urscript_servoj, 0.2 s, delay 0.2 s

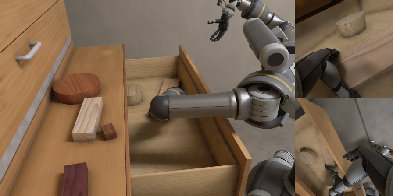R joints 149 72 -73 100 -58 89 -29, 678 -259 378, 38 88 -29, -13 -26 -96, 81, tips 13 -11 103, 18 85 105, 3 90 105, -10 90 102, -24 88 86. L joints -50 142 65 111 29 -67 127, 745 100 5, 18 -25 -95, -90 -42 -6, 81, tips 15 24 96, 18 -101 97, 3 -102 97, -10 -101 95, -24 -96 80. Torso joints 70. Camera 77 968 796, 56 -64 -53, -77 -64 -5
servoj([2.5922, 1.2481, -1.2826, 1.7503, -1.0172, 1.5468, -0.5009]) # right
rq_move(0) # right
set_thumb([0.013, -0.011, 0.103]) # right
set_index([0.018, 0.085, 0.105]) # right
set_middle([0.003, 0.090, 0.105]) # right
set_ring([-0.010, 0.090, 0.102]) # right
set_little([-0.024, 0.088, 0.086]) # right
servoj([-0.8731, 2.4800, 1.1348, 1.9376, 0.5101, -1.1630, 2.2201]) # left
rq_move(0) # left
set_thumb([0.015, 0.024, 0.096]) # left
set_index([0.018, -0.101, 0.097]) # left
set_middle([0.003, -0.102, 0.097]) # left
set_ring([-0.010, -0.101, 0.095]) # left
set_little([-0.024, -0.096, 0.080]) # left
set_torso([0.070])

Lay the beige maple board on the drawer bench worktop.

servoj([2.5948, 1.2481, -1.2810, 1.7500, -1.0167, 1.5485, -0.4999]) # right
set_thumb([0.013, -0.010, 0.104]) # right
set_index([0.018, 0.089, 0.104]) # right
set_middle([0.003, 0.090, 0.106]) # right
servoj([-0.8539, 2.4727, 1.1380, 1.9531, 0.5251, -1.1748, 2.2135]) # left
set_thumb([0.012, 0.023, 0.096]) # left
set_index([0.018, -0.096, 0.100]) # left
set_middle([0.003, -0.100, 0.099]) # left
set_ring([-0.010, -0.100, 0.095]) # left
set_little([-0.024, -0.094, 0.081]) # left
